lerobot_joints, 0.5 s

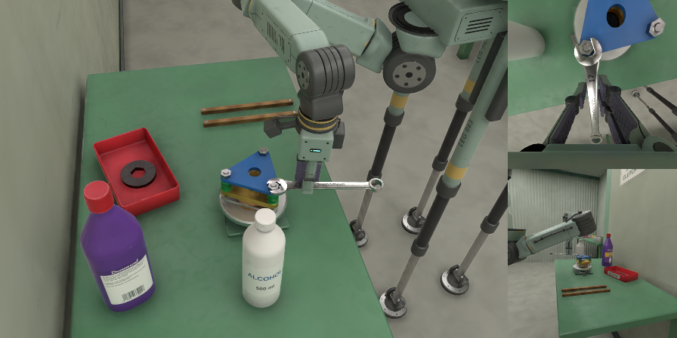R joints 28 112 -72 115 -63 97 114, 553 224 140, 0 -2 -100, -37 -93 1, 20. Torso joints 511. Base. Camera 847 765 816, -22 -64 -73, -95 31 2
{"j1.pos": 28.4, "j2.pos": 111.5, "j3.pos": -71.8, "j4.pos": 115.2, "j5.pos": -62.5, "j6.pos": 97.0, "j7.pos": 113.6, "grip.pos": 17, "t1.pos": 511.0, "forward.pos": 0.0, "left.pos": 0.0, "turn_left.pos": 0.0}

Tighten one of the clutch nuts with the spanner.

{"j1.pos": 29.4, "j2.pos": 110.8, "j3.pos": -70.5, "j4.pos": 116.7, "j5.pos": -62.5, "j6.pos": 97.1, "j7.pos": 110.4, "grip.pos": 0, "t1.pos": 511.1, "forward.pos": 0.1, "left.pos": 0.3, "turn_left.pos": 0.0}
